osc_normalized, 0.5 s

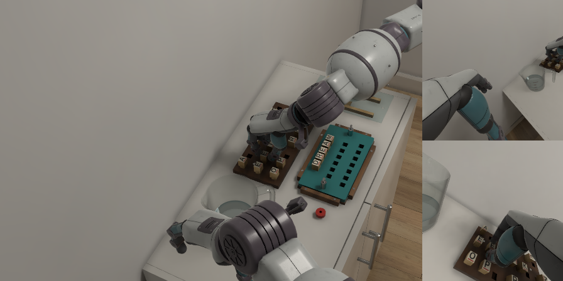R 751 152 48, 7 2 -100, 98 20 7, 5, tips 21 40 153, 24 76 155, 9 54 93. L 537 570 308, 0 1 -100, -100 0 0, 119, tips 22 14 152, 30 -130 154, 6 -130 154. Camera 138 923 1242, 48 -45 -75, -76 -64 -9

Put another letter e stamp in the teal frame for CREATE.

[-0.161, -0.185, 0.300, 0.002, -0.003, -0.013, 1.00, 0.005, 0.067, -0.018, 0.008, -0.057, -0.015, 0.000, 0.001, -0.046, 0.000, 0.000, 0.000, 0.000, 0.000, 0.000, -1.00, 0.000, 0.000, 0.000, 0.000, 0.000, 0.000, 0.000, 0.000, 0.000]
